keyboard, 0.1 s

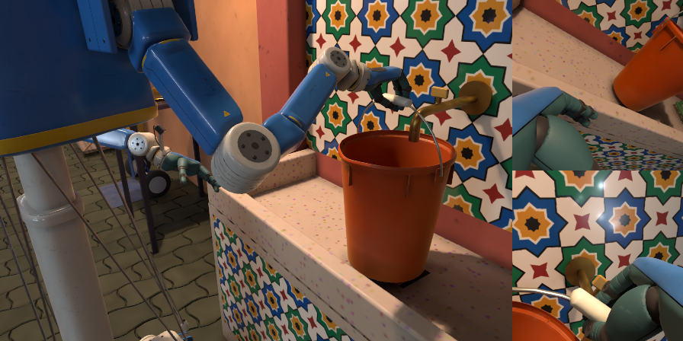R 327 250 953, 51 84 20, 81 -54 22, 0, tips 15 39 122, 21 50 124, 5 47 123. L -181 468 1033, 47 31 -82, -71 -43 -57, 96, tips 15 12 123, 21 -106 124, 4 -106 125. Base. Camera 1393, -2 39 92, 100 5 0

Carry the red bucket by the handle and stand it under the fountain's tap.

R> d4 f1 s7
